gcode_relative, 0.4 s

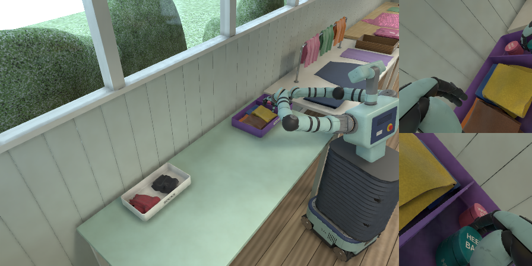R 704 97 34, 12 4 -99, 94 32 13, 47, tips 12 10 104, 18 70 105, 3 70 105. L 555 341 191, 14 -1 -99, -99 2 -14, 70, tips 13 2 104, 18 -81 105, 3 -81 105. Base. Camera -714 1578 1267, 71 -38 -59, -51 -86 -5

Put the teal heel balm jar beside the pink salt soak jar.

T1 G91 G1 X-0.1 Y-0.6 Z-0.3 A0.0 B0.0 C0.0 S50.4
T1 M100 (thumb) -2.0 -29.2 6.6
T1 M100 (index) 0.6 20.4 2.7
T1 M100 (middle) -0.2 12.4 2.1
T2 G91 G1 X0.0 Y0.0 Z0.0 A0.0 B0.0 C0.0 S71.0
